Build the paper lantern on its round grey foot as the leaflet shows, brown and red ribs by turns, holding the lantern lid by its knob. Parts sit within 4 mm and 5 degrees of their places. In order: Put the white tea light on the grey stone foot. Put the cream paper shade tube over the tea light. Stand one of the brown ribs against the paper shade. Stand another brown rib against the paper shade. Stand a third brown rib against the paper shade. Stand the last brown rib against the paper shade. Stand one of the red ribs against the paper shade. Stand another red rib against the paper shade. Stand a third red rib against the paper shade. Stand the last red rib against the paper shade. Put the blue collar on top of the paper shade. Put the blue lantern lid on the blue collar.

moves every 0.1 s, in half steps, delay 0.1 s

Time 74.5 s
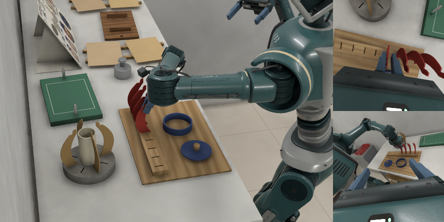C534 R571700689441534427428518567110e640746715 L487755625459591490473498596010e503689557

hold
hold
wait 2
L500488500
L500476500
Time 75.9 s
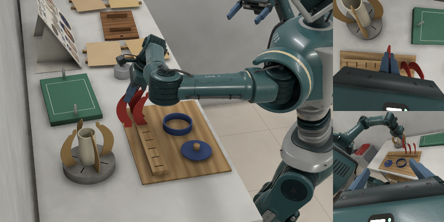C534 R571699689441534427428518567110e640746715 L468743621458591497490499599003e504684550

L387500481501530502500
L387502479501528502500
L388502477500526500500
L391500471500524500500
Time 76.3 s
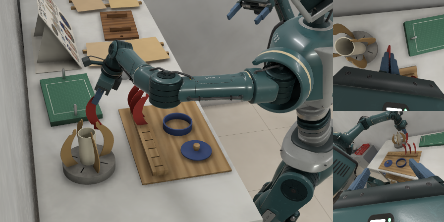C534 R571700689441534427428518567110e640746715 L443742616458590506512499599003e504686549

L400500454501516502500
L420502436501508502500
L473502418501504502500
L524502409
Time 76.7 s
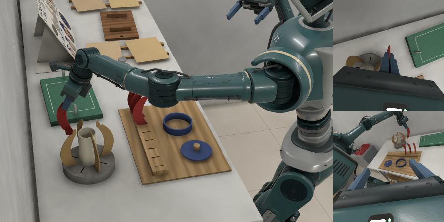C534 R571700689441534427428518567110e640746715 L421742606459590511524499597003e504688554

L542506421
L537512445
L523520473
L508522492
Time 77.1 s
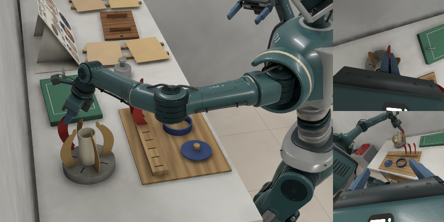C534 R571699689441534427428518567110e640746715 L428744589458590512525499597003e509688535

hold
L500504500
hold
hold
hold
